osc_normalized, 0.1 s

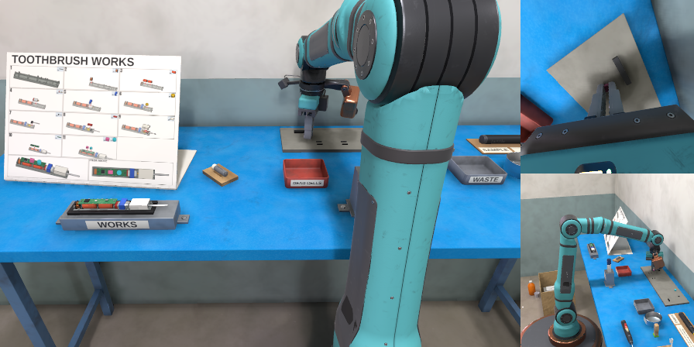R 674 41 25, 0 0 -100, 96 -29 0, 8. Camera -250 168 460, 85 1 -53, 1 -100 0

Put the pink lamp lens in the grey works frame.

[0.001, 0.001, 0.049, 0.000, 0.000, 0.000, 1.00]
